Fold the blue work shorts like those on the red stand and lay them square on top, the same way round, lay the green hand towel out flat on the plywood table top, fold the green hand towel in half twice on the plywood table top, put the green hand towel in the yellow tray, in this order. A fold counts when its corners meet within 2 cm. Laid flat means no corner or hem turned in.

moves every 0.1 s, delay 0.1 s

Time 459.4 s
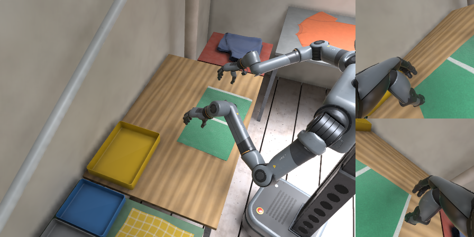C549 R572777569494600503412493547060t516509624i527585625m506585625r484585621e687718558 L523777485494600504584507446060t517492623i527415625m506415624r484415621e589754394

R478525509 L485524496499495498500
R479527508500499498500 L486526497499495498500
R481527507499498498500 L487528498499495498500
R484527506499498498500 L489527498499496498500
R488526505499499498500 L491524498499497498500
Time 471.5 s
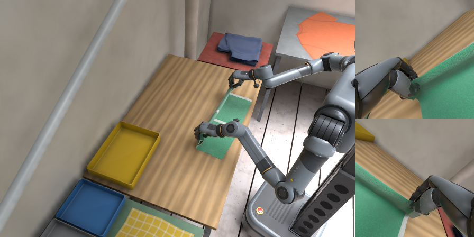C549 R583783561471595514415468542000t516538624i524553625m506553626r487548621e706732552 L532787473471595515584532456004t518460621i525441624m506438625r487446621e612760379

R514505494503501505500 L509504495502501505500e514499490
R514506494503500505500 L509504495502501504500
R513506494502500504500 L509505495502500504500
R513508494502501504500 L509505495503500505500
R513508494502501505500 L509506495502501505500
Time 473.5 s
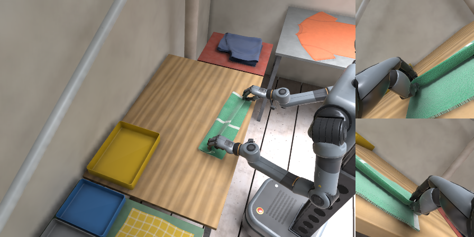C549 R603799551448581527428442537000t516538624i524553625m506554626r487548621e731753522 L547799465449581529571558461003t518459620i525441624m506438625r487446621e645761375

R500500500
hold
R499500500
R498500501 L499500500
R496500501500500501500 L498500501
R495501501 L497500501500501501500
R495501502 L497501501
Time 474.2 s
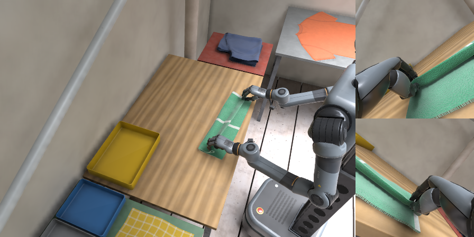C549 R602799551448581527428441537000t516538624i524553625m506554626r487548621e730753522 L546799466449581529571559461003t518459620i525441624m506438625r487446621e645761376

R494501502 L497501501
R494501502501500500500 L497501501
R495501501 L497501501
R496500501 L497500501
R497500501 L498500501
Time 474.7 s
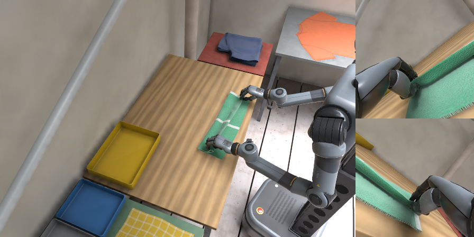C549 R599800552447581527428441537000t516538624i524553625m506554626r487548621e727755522 L545800466449581529570559460003t518459620i525441624m506438625r487446621e643761376

hold
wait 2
R499499500t504526489i499484493m500490495 Lt502485494
R498499501t503514494i500495497m500499497r499508501 Lt501495499i500505498m500502498r499493501
R497498501t502492499i501512500m500513499r498520501 L499499501t499514502i501490500m500490499r499484501
R497498501t501478500i502521500m500525500r497528500 L498498501t499526503i502481500m500483499r498481500
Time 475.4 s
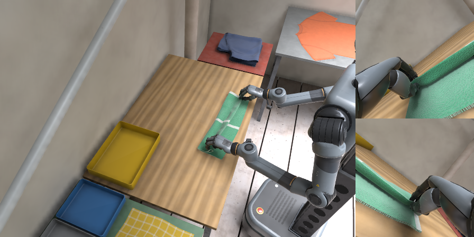C549 R598799553447581527428441537000t516539624i524554625m506554626r487550622e726755523 L545800466449581529570559460004t518460621i525440624m506438625r487444621e643761377

R497498501t501475500i502520499m500522499 L498498501t499527502i502479500m500483500
R498498501t500483500i501515499m500513499 L498499501t500517501i501488500m500490500r499490499
R498498501t500494500i501506500m500503499r500504499 L498499501t500507500m500497500r499493500
R498498501 L498499501t500505500
R497498501 L498499501r500497500
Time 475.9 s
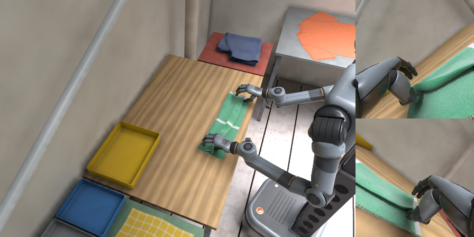C549 R597798553447581527428441537046t517516623i526578624m506579624r485578621e725755523 L543799467449581529570559460048t517484623i527420624m506419624r485423621e642762377

R497498501 L498499501t500504500
R498498502 L498498501
R498498502e498497505 L498498502
R498498501 L497498502t500502501
R497498501 Lt500501501
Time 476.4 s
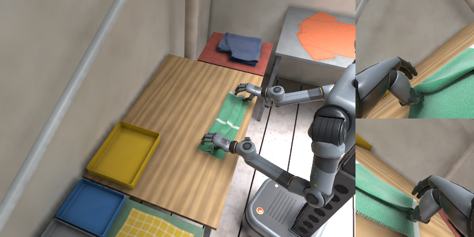C549 R596797554447581527428441537046t517515623i526578625m506578624r485578621e724754525 L543798468449581529570559460052t517488623i527420624m506420624r484420621e641762377

R498498501 L498498501t500499501
R498498501 L498498501
Lt500498500
hold
Lt500498499
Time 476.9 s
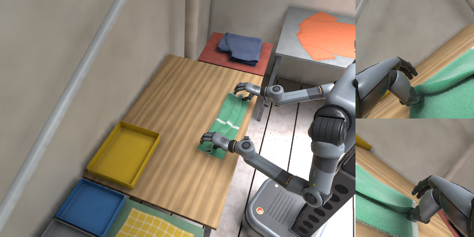C549 R594797555447581527428441537046t517515623i526578625m506578624r485578621e723754526 L541797468449581529570559460052t517488624i527420624m506420624r484420621e639762377

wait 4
R501500499 L501500499499500500500
R503499498499500499500 L503500498499500499500
R504499498499500498500 L505499497499500498500
R505499498499500498500 L507499497499500498500
R507500497499500498500 L507499497498500498500
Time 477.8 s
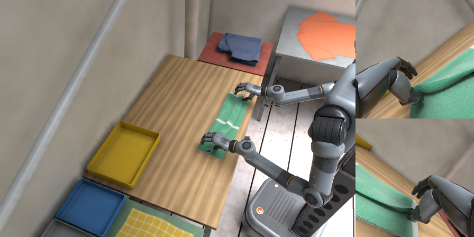C549 R595796554449582527427442537046t517515623i526578625m506578624r485578621e724753527 L543797467450582528571558460050t517486623i527420624m506420624r484420621e639761376

R508500496498500497500 L508499496498500497500
R508500496498500497500 L509498496499500497500
R507499496499500497500 L509499496499500497500
R507500496499500497500 L508500496498500497500
R506500497499500497500 L507499497498500498500
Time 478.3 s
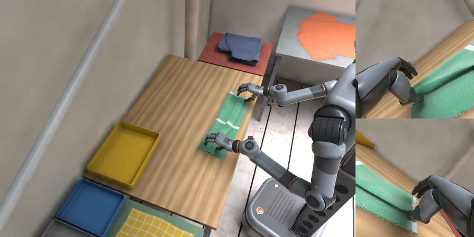C549 R600796552453585524425447539046t517516623i526578625m506578624r485578621e727750529 L547797465454585526574553458050t517486623i527420624m506420624r484420621e640759372

R505500497 L505499497
R503500498499500499500 L504500498499499499500
hold
R500499500 L501500500500500499500
hold
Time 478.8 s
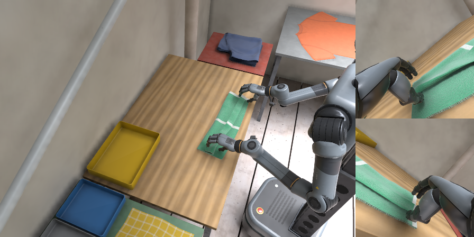C549 R602797551455586523423450540046t517516623i526578625m506578624r485578621e729748531 L550796464456587524575550458050t517486623i527420624m506420624r484420621e640759370

hold
R499500500499501498500t500498500i500502500m500502500r500502500 L498499501499500499500t500503500i500497500m500497500r500497500
R499500501498501496500t500492500i501508500m500508500r499508500 L497499501498500497500t500508500i501493500m500493500r499493500
R497499502498500494500t500491500i501509500m500509500r499509500 L496499501497499494500t500507500
R497500501497499492500 L495500502497499492500
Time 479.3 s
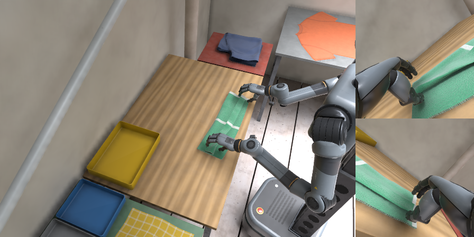C549 R602796551458588522422452541051t517513624i527581625m506581624r484581621e728747533 L549796464458588523577548457056t517489623i527417625m506417625r484417621e638758369

R497500501496500491500 L495500503496499491500
R497500502495500490500 L495500502495499491500
R497499501495500490500 L496500502495499490500e475500501
R497500501495500490500 L496501502495499490500e475500503
R497500501495500489500 L496500502495499490500
